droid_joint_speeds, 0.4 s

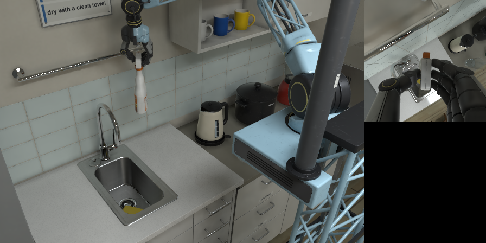R joints 22 54 69 89 109 -74 4, 819 180 1455, 26 -18 -95, -56 -83 0, 18, tips 0 -20 175, 30 21 178, 0 21 178, -30 21 178. Torso joints 904. Camera -418 879 2040, 67 -51 -55, -61 -80 0

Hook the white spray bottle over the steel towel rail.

[-0.01, -0.02, 0.21, -0.20, 0.08, -0.07, -0.78, 0.98, 0.000, 0.000, 0.000, 0.000, 0.000, 0.000, 0.000, 0.000, 0.000, 0.000, 0.000, 0.000, 0.002]
